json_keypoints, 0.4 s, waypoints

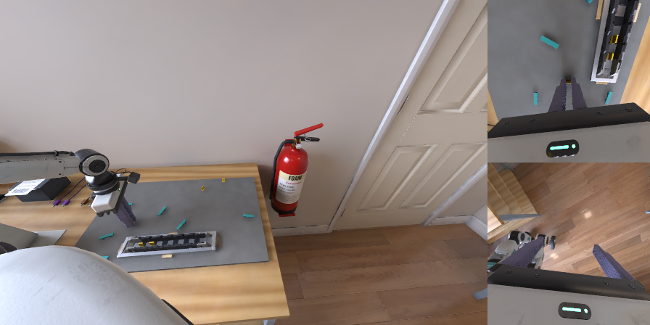R 341 -377 294, 0 0 -100, 0 -100 0, 128. L 243 571 31, 0 0 -100, -67 -74 0, 13. Base. Head 31 37. Camera 144 45 560, 68 42 -60, 52 -85 0
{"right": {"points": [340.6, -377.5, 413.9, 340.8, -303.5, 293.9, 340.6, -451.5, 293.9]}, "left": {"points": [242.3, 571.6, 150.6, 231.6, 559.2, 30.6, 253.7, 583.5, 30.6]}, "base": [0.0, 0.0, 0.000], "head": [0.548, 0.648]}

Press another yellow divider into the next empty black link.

{"left": {"points": [242.1, 570.3, 168.0, 235.8, 562.7, 48.0, 249.1, 577.7, 48.0]}, "base": [-0.1, 0.0, 0.000]}
